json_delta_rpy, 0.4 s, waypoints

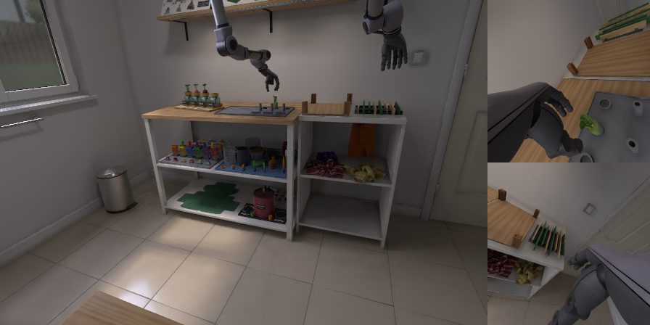R 354 -517 1131, 0 0 -100, 100 0 0, 96, tips 15 -12 123, 26 105 124, 5 106 125, -16 106 122, -40 102 103. L 489 214 997, -1 0 -100, -96 28 1, 50, tips 15 -14 125, 23 -79 126, 5 -79 125, -11 -40 66, -27 -38 59. Base. Camera -955 -887 1206, 66 65 -37, 68 -73 -6

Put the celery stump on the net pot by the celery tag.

{"right": {"position": {"x": -0.6, "y": 0.7, "z": -0.8}, "rotation": {"roll": 0.1, "pitch": 0.0, "yaw": 0.0}}, "left": {"position": {"x": 6.3, "y": -21.4, "z": -4.0}, "rotation": {"roll": 0.1, "pitch": -0.2, "yaw": -3.5}, "thumb": {"thumb_x": 0.1, "thumb_y": 0.0, "thumb_z": 0.0}, "index": {"index_x": 0.3, "index_y": 0.3, "index_z": 0.0}, "middle": {"middle_x": 0.0, "middle_y": -0.1, "middle_z": 0.0}, "ring": {"ring_x": -0.2, "ring_y": -0.1, "ring_z": -1.6}, "little": {"little_x": -0.1, "little_y": 0.0, "little_z": -0.6}}, "base": {"forward": -0.1, "left": 0.2, "turn_left": 0.0}}
